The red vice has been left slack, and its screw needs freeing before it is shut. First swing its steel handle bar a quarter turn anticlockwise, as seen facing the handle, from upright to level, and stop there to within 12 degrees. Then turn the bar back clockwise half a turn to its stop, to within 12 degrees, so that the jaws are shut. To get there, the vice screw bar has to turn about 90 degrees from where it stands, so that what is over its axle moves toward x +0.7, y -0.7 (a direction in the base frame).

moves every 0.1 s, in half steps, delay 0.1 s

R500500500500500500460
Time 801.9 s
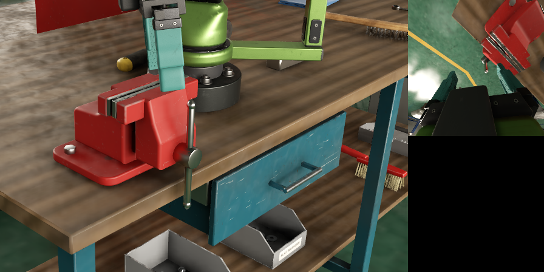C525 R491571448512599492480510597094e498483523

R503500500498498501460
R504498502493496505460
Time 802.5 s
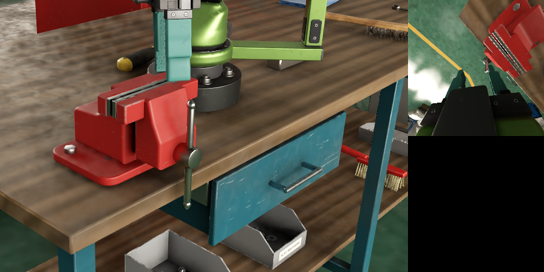C525 R494570449501598480471519594049e500482532

R523496508481488528500
R524498510482488530500
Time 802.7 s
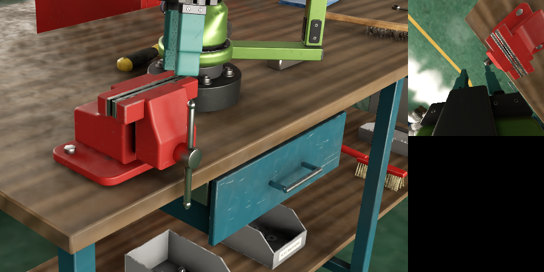C525 R497569450492596473465523591041e501481537

R525500512485488530500
R525502512487486531500
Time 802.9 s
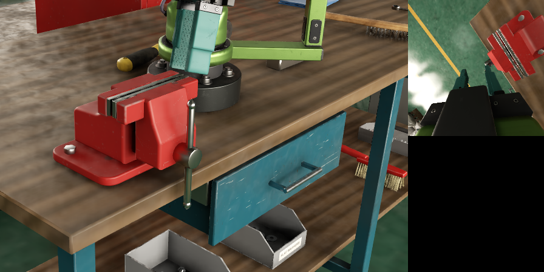C525 R500569452483593466458524588041e501481540

R526504513490486531500
R528508512494486533500
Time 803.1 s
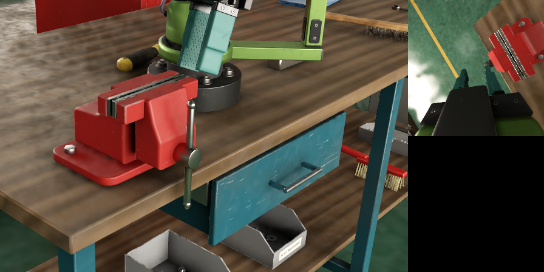C525 R502570453474589461451522584041e502481542

R529512514498486533500
R527514515501486533500
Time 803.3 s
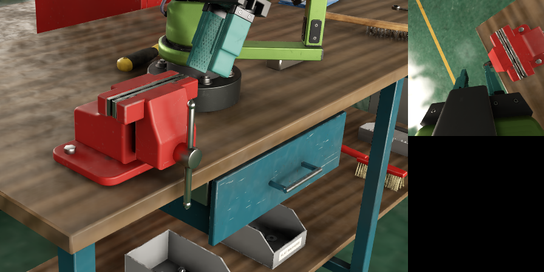C525 R505571455465584459444517581041e503481540

R525514514503486529500
R524514513505486525500
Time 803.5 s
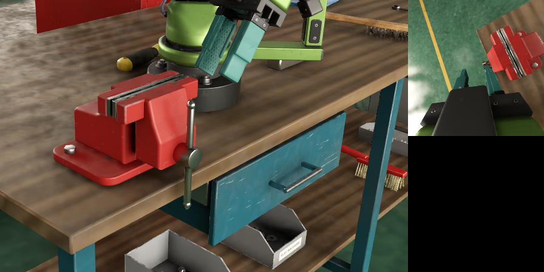C525 R508572456458580457438509578041e503481537

R518514509505490521500
R512510506504494512500
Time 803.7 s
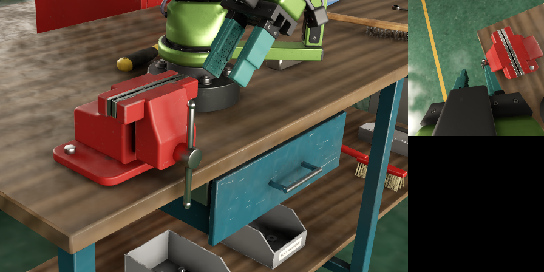C525 R510574457453577457434503575041e504482534

R505506504502496506500
R503502500
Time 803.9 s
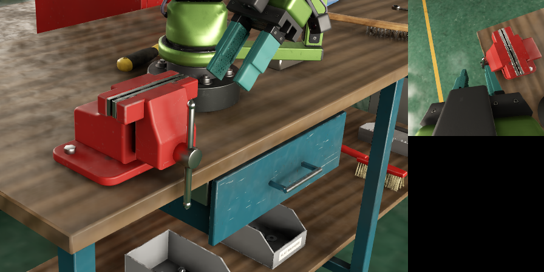C525 R511575458452576457433501574041e505482533

hold
hold
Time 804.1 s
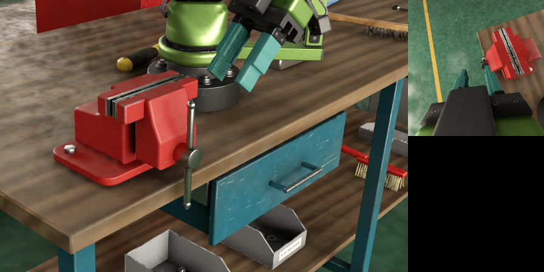C525 R511575458452576457433500574041e505482533

R498500501
R493504500
R484510499
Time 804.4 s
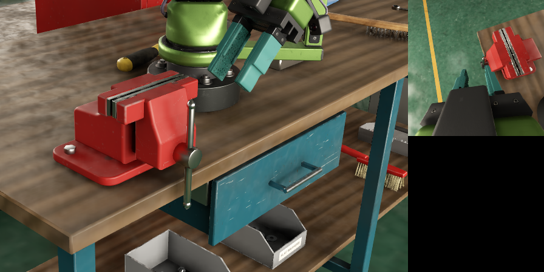C525 R511575458452576457433500574041e505482533

R472518498
R463524496502502499500
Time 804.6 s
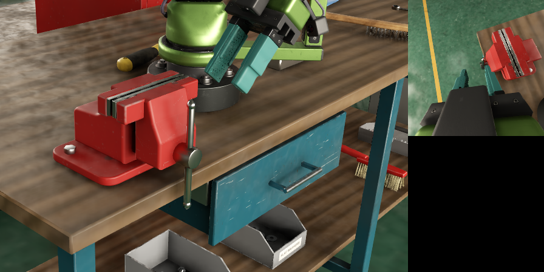C525 R509576457452576457433500574041e504482532

R462528495
R464528494
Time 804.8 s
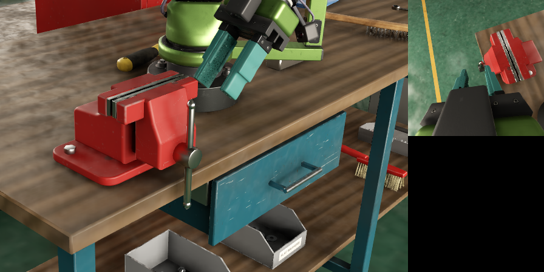C525 R505579457452577457434500575041e504482531

R468526493
R476524490
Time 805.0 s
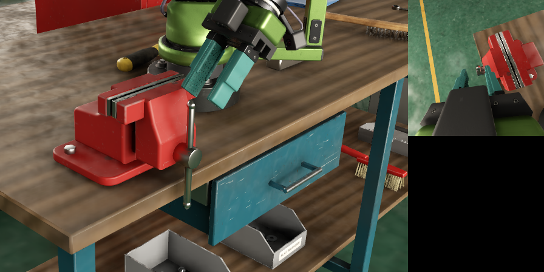C525 R501582456452577458434500575041e504482529

R484518491
R492510496
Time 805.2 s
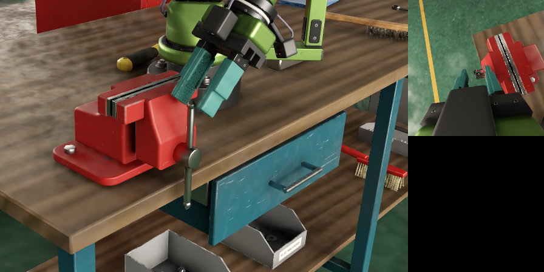C525 R499584455452577458434500575041e504483526

R498504497
hold
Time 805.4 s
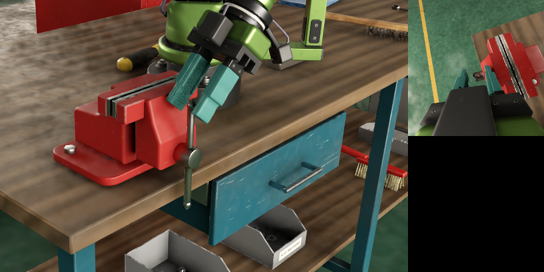C525 R498585455452577458434500575041e504483526

R500500500
R500500500500500500460
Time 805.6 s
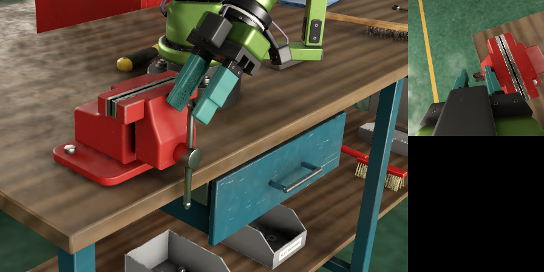C525 R498585455452577458434500575041e504483526

hold
hold
hold
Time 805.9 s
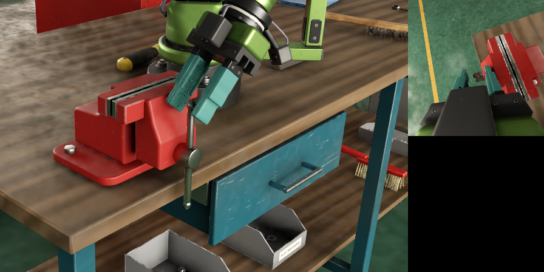C525 R498585455452577458434500575029e504483526

hold
hold
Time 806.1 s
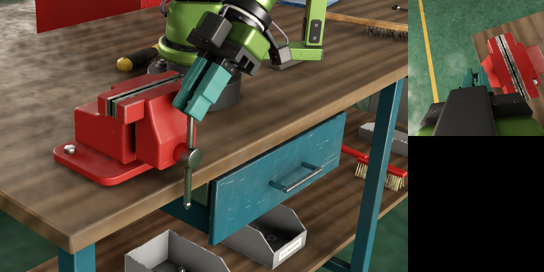C525 R498585454452577457434500575012e504483526

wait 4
R494500499503502500500
R490500492504504499500
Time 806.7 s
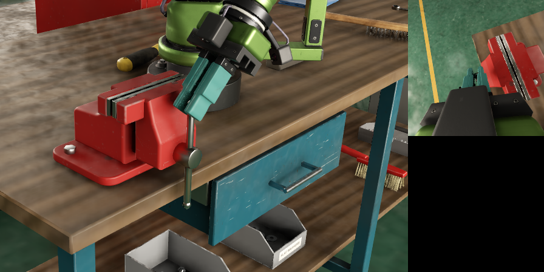C525 R498585454452577458434500575012e504483525

R480504482510508500500
R472508473517510500500
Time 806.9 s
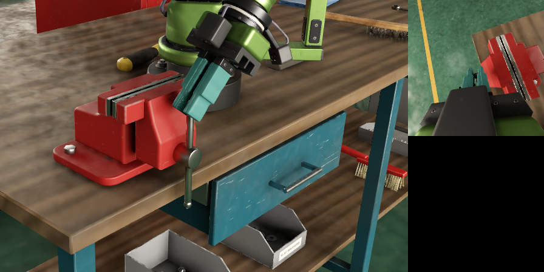C525 R497585453452578460435499576012e503483523

R466516468523510501500
R463526465528508502500
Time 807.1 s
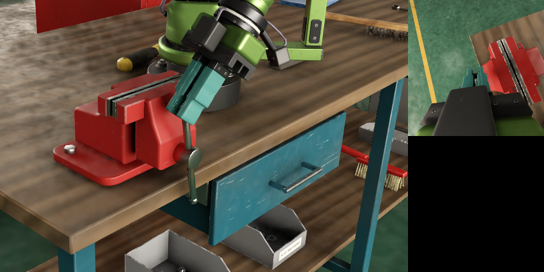C525 R494586450451581468438493578012e503485518

R466534468532504504500
R469542470533500506500
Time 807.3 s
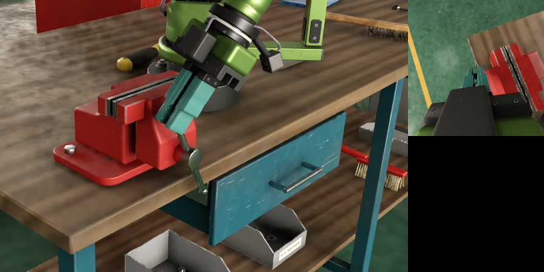C525 R491589446450584478440484578012e502488510

R475548478533494506500
R481552484532488504500
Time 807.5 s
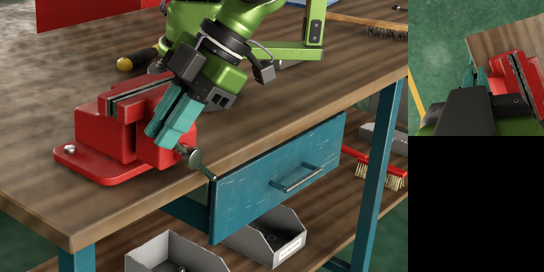C525 R488594443448585488439474575012e501492502

R488548489528486502500
R492542496523484501500
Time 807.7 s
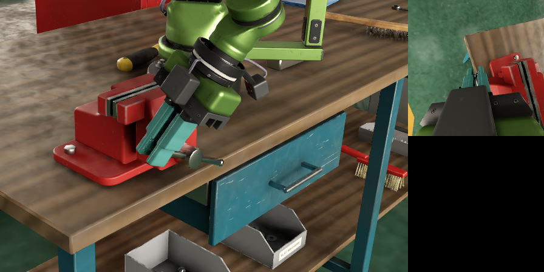C525 R486599442448585495436465569012e500495496

R497532500516488501500
R498520501510492500500
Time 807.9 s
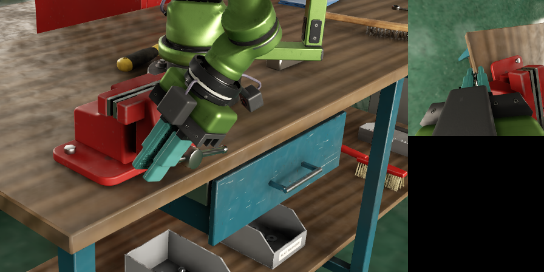C525 R486603441448585498433460562012e500498493

R500510503506496501500
hold
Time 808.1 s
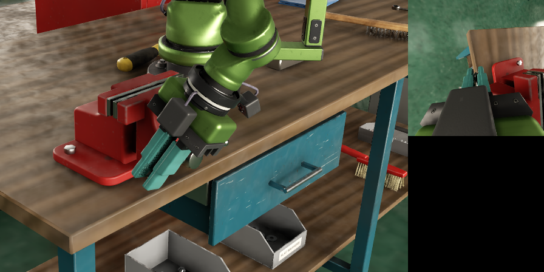C525 R486604441448585500431458560012e500498492

hold
hold
